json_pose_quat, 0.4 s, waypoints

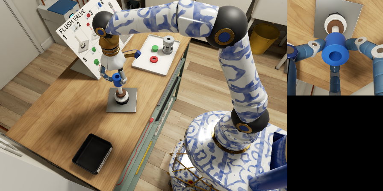R 563 33 177, 1 0 -100, -11 99 0, 35, tips 0 -25 146, 22 13 145, -22 12 146. Base. Camera 248 400 761, 26 -48 -84, -90 -44 -3
{"arm": {"position": [0.563, 0.033, 0.177], "rotation": [0.003, -0.054, 0.999, -0.001], "gripper": 0.035, "thumb": [0.000, -0.025, 0.146], "index": [0.022, 0.013, 0.145], "middle": [-0.022, 0.012, 0.146]}, "base": [0.000, 0.000, 0.000]}

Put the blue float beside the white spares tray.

{"arm": {"position": [0.554, 0.007, 0.207], "rotation": [0.002, -0.060, 0.998, -0.001], "gripper": 0.020, "thumb": [0.000, -0.009, 0.139], "index": [0.002, 0.002, 0.135], "middle": [-0.001, 0.000, 0.135]}}
